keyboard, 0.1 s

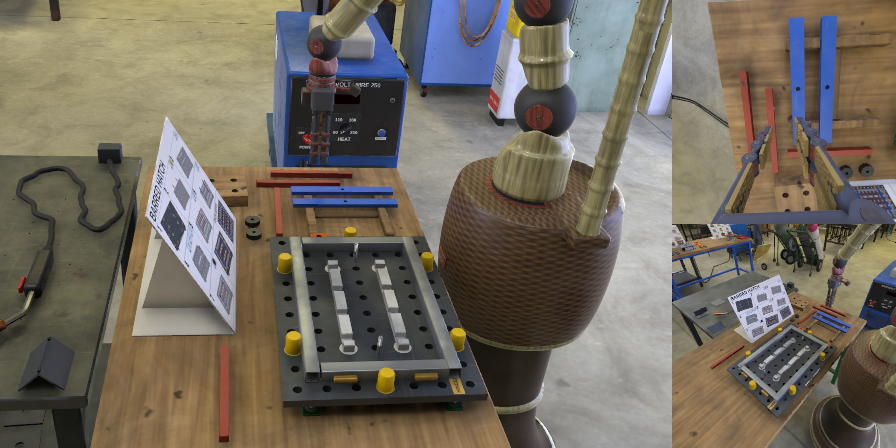R 13 817 1682, 1 100 -2, 11 -2 -99, 36. Base. Camera 933, 4 52 85, 100 -7 0

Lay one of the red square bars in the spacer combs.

> a3 f6 w19
